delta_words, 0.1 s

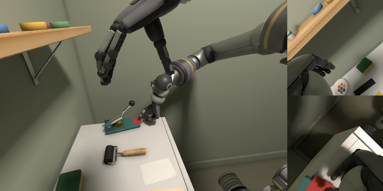R -26 418 592, -83 55 -8, 54 84 5, 8, tips 12 25 105, 13 53 105, 5 37 63, -8 34 55, -18 33 50. L -12 73 228, 0 100 0, 99 0 11, 81, tips 13 10 103, 18 -89 104, 3 -90 105, -11 -90 102, -24 -88 86. Camera 445, -3 45 89, 100 6 0

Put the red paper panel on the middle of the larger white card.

R left 1 down 2 tipaway 0 open 1t500500500i499501500m500500499r500500500l500500500 L right 0
